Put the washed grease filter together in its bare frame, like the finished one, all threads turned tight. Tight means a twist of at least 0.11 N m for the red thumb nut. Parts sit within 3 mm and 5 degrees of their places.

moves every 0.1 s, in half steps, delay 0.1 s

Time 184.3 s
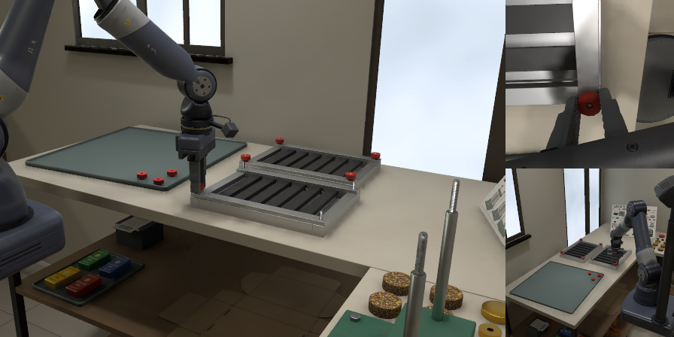C517 R473596526500600500456500410024e419477504

R500500500500608500500
R500500500500608500500
R500500500498610500500
R500500500498608500500
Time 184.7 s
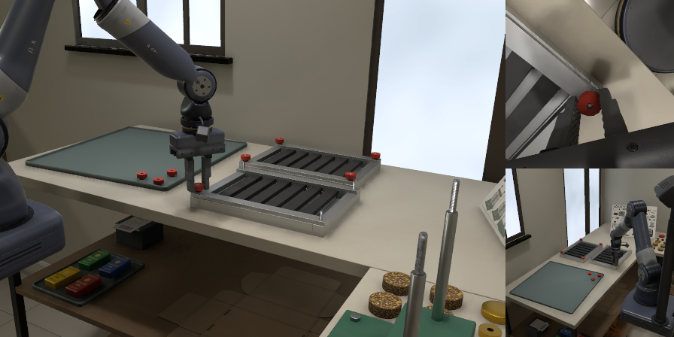C517 R473596526500600500405500469024e419477504

R500500500500608500500
R500500500500608498500
R500500500500610498500
R500500500500602498500
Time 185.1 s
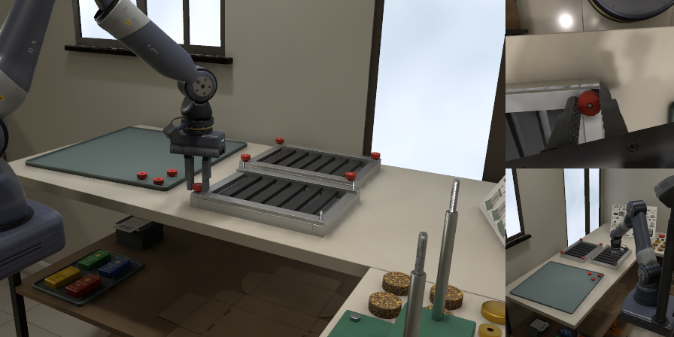C517 R473596526500600500417500556024e420477504

R500500500500564500500
R500500500500522500500
hold
hold
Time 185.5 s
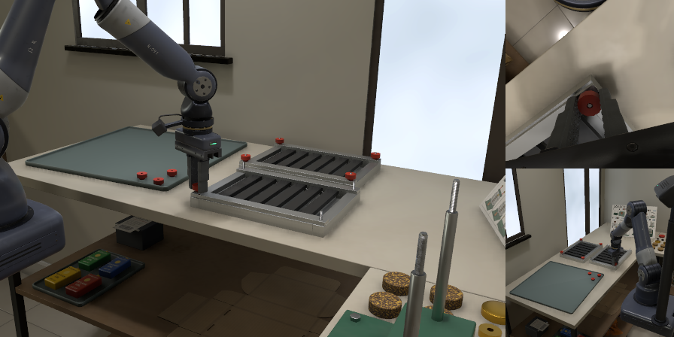C517 R473596526500600500436500577024e420477504

R500500500500500500510
R500500500500500500508
hold
R498498498
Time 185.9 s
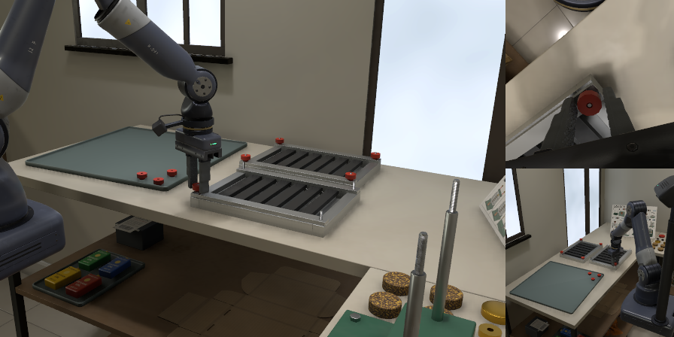C517 R473597526500600500436500577032e420477504

R498498498500476500500
R498498500500432500500
R500500500500398500500
R500500500500390500500
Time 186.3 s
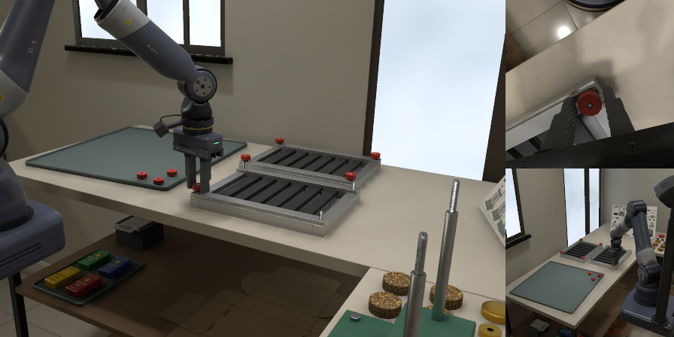C517 R473596526500600500415500552032e419477504

R500500498500388500500
R498498498500388500500
R498498500502388500500
R500500500502390500500
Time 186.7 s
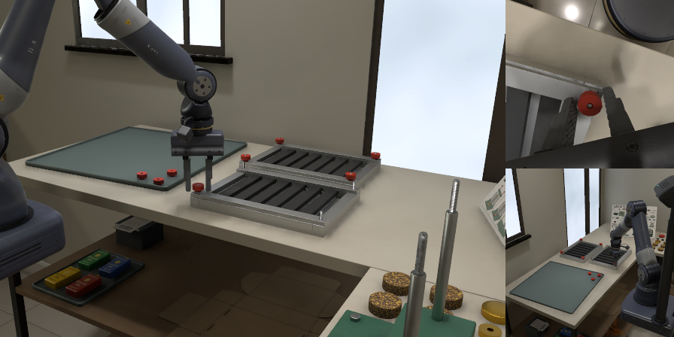C517 R473596526500600500404500472032e419477504

R500500498500388500500
R498500498500388502500
R498498500500388502500
R500500500500388500500
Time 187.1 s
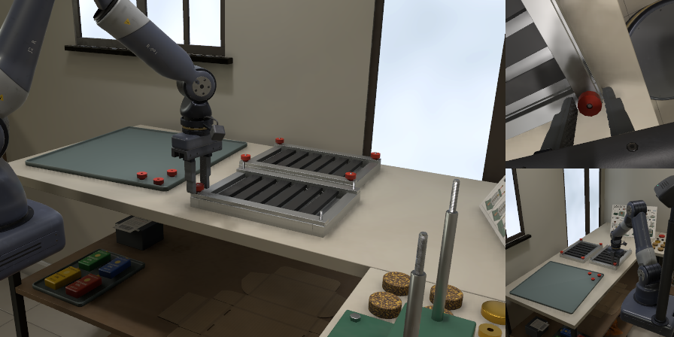C517 R473596526500600500456500410032e419477504

R500500500500388500500
R498500500500388500500
R500498500500388500500
R500498500500388500500
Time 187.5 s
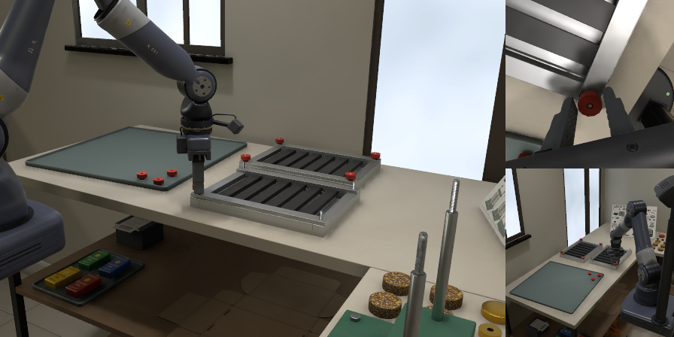C517 R473596526500600500547500411032e419477504

R500498498500390500500
R498500498500390500500
R498500498500388502500
R500500500500388502500
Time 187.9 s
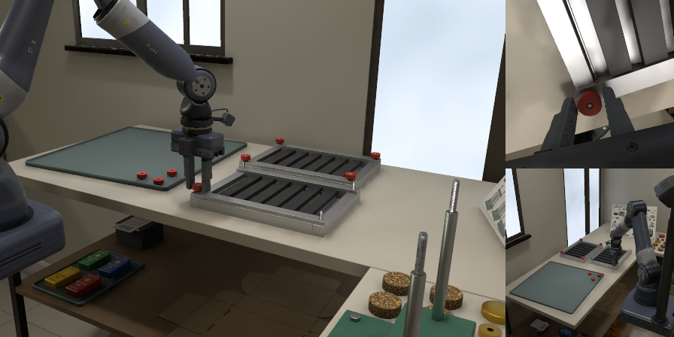C517 R473596526500600500594500465032e419477504

R500498500500388500500
R500498500500388500500
R498500500500440500487
R498500500500526500500
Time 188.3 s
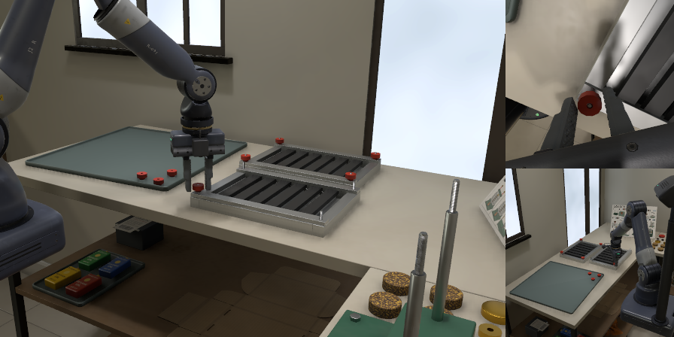C517 R473596526500600500591500542032e419477504

R500500498500588500500
R500498498500610500500
R500498498500612498500
R500498498500614498500
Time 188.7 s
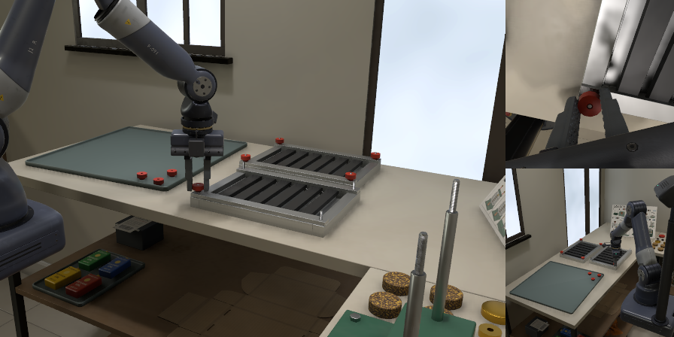C517 R473597526500600500598500481025e419477504

R498498500500612500490
R498498500500612500500
R498498500500612500500
R498498500500612500500
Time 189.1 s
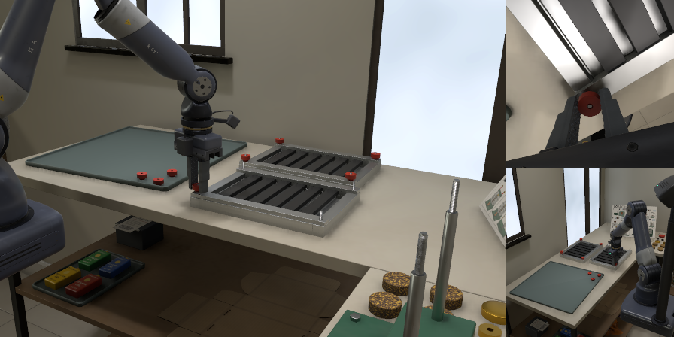C517 R473597526500600500543500410025e419477504

R498498500498612500500
R498498500498614500500
R498498500500612500500
R498498500500610498500
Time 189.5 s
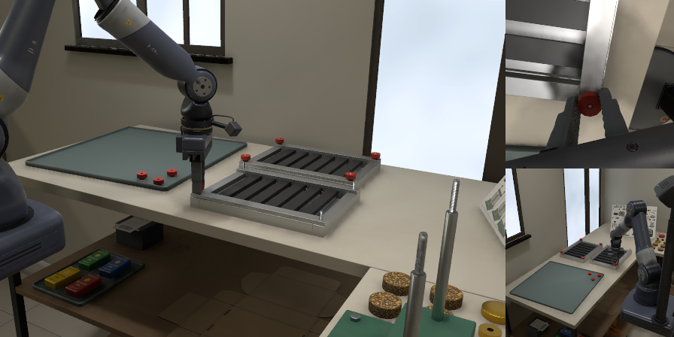C517 R473597526500600500462500408025e420477504

R498498500500612498500
R498498500500614500500
R498498500500612500500
R498498500500612500500
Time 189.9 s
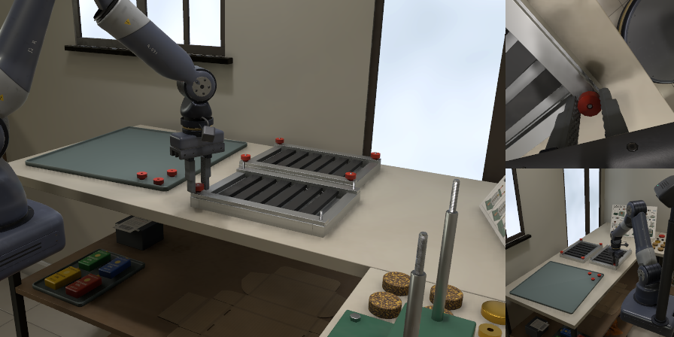C517 R473597526500600500406500466025e419477504

R498498500500612500500
R500498500500612500500
R500498500500610500500
R500498500498612498500
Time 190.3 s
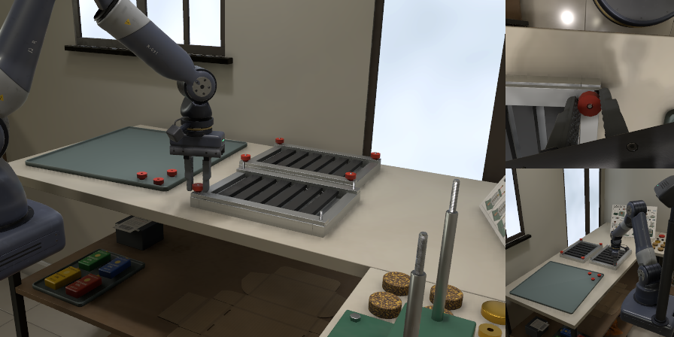C517 R473597526500600500411500546025e420477504

R500498500498588500500
R500498500500544500500
hold
hold
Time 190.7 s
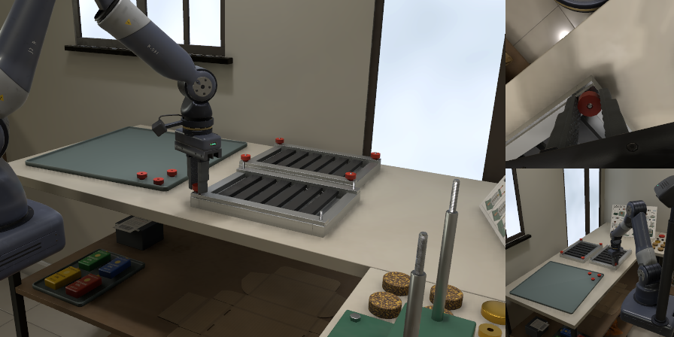C517 R473597526500600500437500578025e420477504

R500498500500452500510
R500498500502406500507
R500498500502390500500
R498498498500390500500
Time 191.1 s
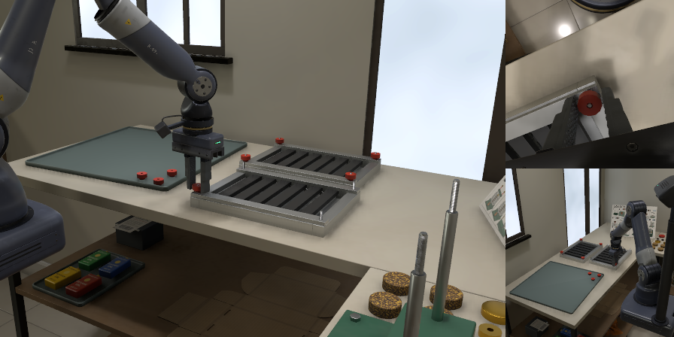C517 R473596526500600500406500534032e420477504

R498500500500388500500
R498500500500388500500
R500500500500388500500
R500498498500388502500
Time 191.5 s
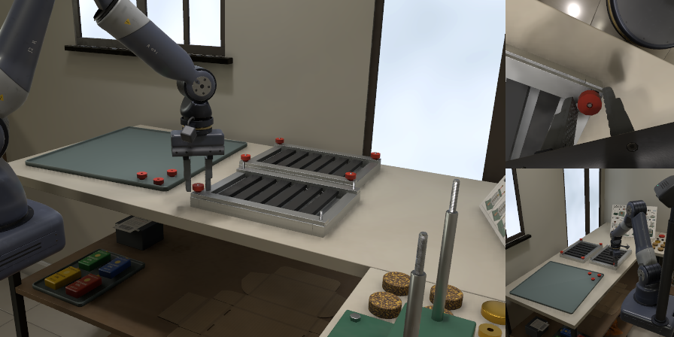C517 R473596526501600500407500463032e419477504

R500500498500388502500
R498500500500388502500
R498500500502388500500
R500498500502388500500
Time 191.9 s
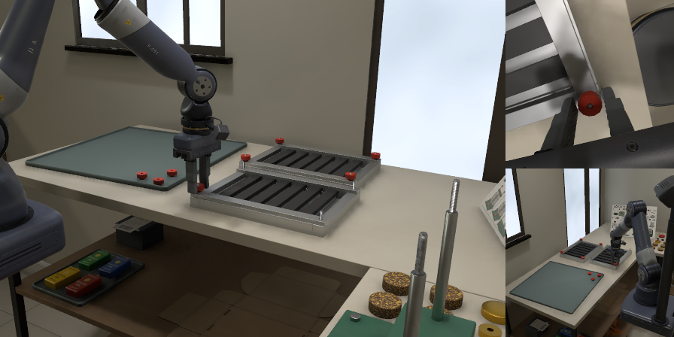C517 R473597526500600500475500403032e419477504

R500498498500388500500
R500498500500388500500
R498500500500388500500
R498500498500388500500
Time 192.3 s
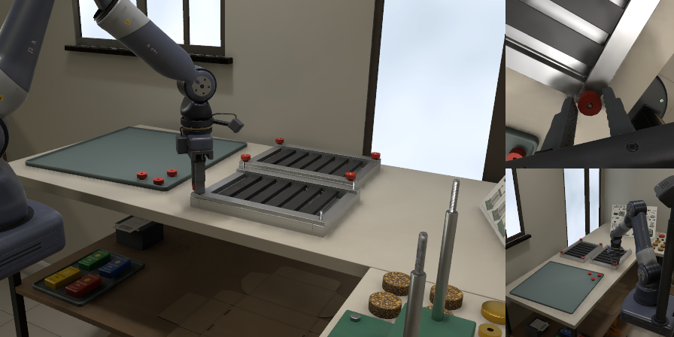C517 R473596526500600500546500411032e419477504

R498500498500386502500
R500498500500388502500
R500498500500388500500
R500500500500388500500
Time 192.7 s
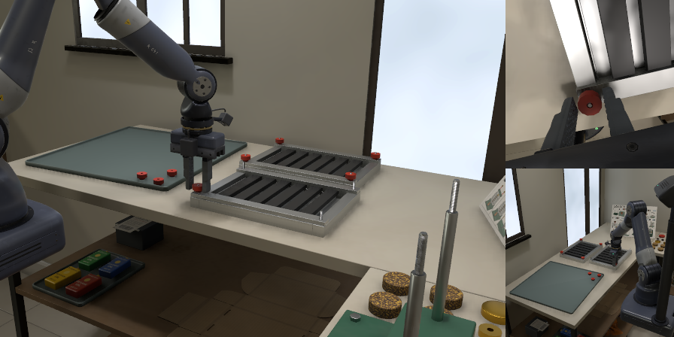C517 R473596526500600500599500484032e419477504

R500500500500388500500
R500500500500388500500
R498498498502388500500
R498498498500404500487
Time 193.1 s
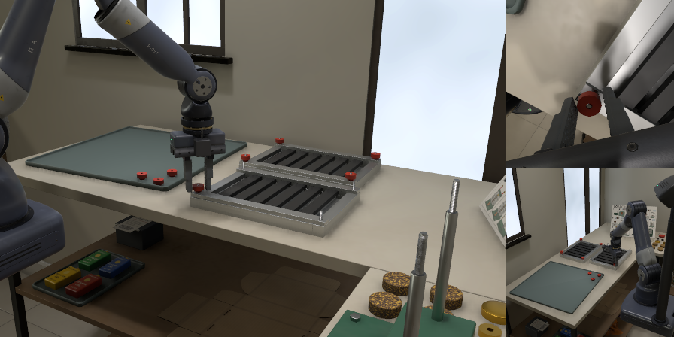C517 R473597526500600500584500554032e419477504

R500498498500480500500
R500500500500562500500
R498500500500604500500
R498500500500612500500
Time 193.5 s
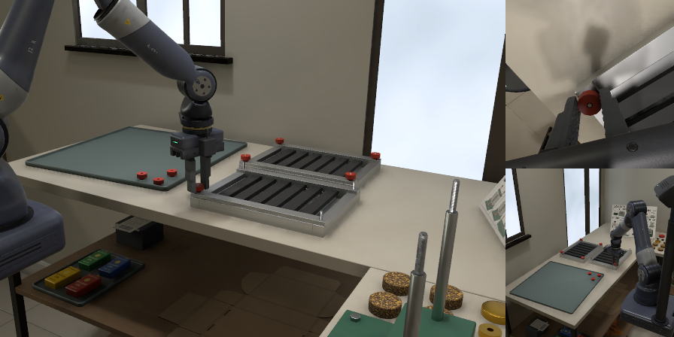C517 R473596526500600500591500542025e419477504

R500500500500612500500
R500500500500612500490
R500500500500612500500
R500500500498612498500
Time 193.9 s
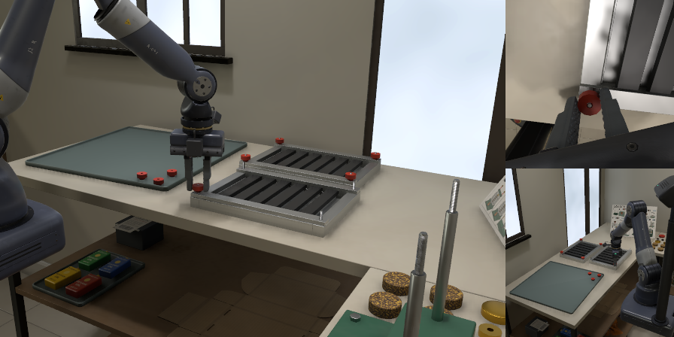C517 R473596526500600500596500471025e419477504

R500500500498612498500
R500500500500612498500
R500500500500612500500
R500500500500612500500
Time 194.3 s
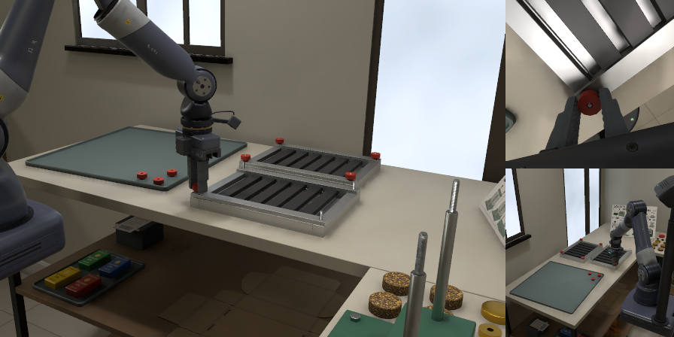C517 R473596526500600500543500410025e420477504

R500500500500612498500
R500500500500612498500
R500498500500612498500
R500498500500612500500
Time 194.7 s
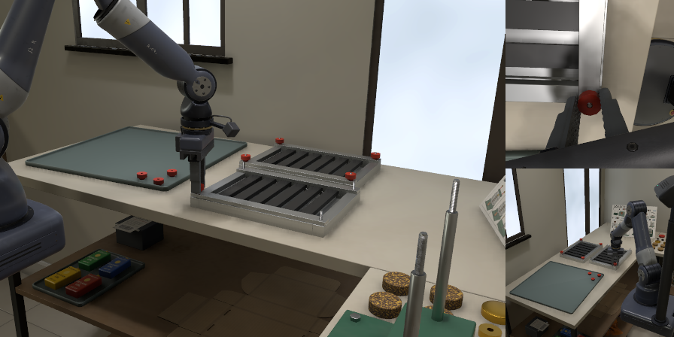C517 R473596526500600500453500412025e419477504

R500498500500612500500
R500498500498612500500
R500498500498612500500
R500498500500612500500
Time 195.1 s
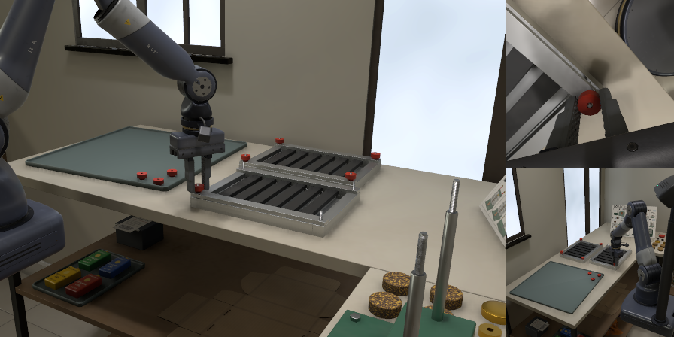C517 R473597526500600500406500466025e420477504

R500498500500612498500
R500498500500612498500
R500498500500610498500
R500498500500604498500
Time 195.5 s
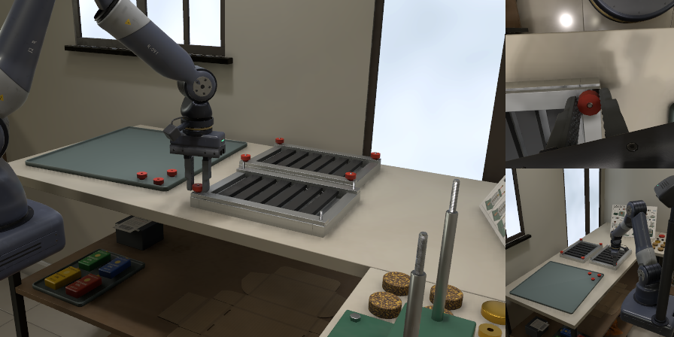C517 R473597526500600500411500546025e420477504

R500498500500566500500
R500498500500524500500
hold
hold
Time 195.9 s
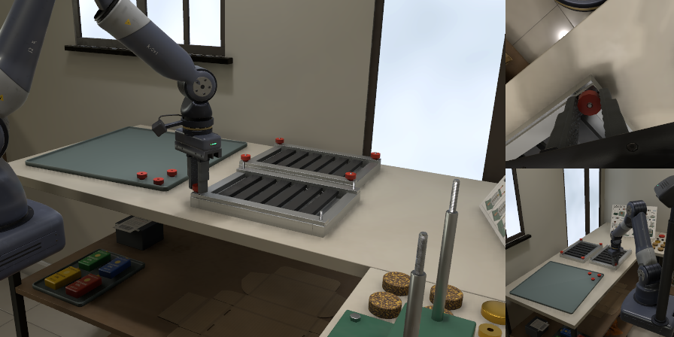C517 R473597526500600500436500577025e420477504

R500498500500454500510
R500498500500408500507
R498498500500388500500
R498500498500388500500
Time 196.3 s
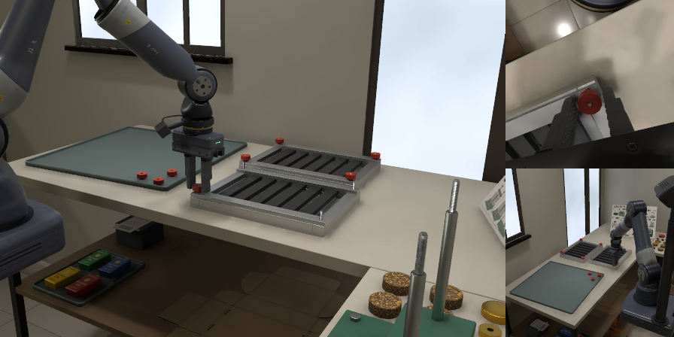C517 R473596526500600500410500543032e419477504

R498500498500388500500
R498500498500388500500
R498500500500390502500
R500500500500388502500
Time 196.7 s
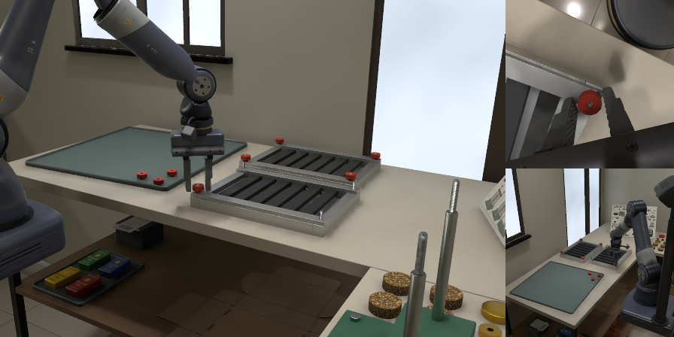C517 R473596526500600500412500453032e419477504

R500500500500388500500
R500498498502388500500
R498498498500390502500
R500498498500388500500
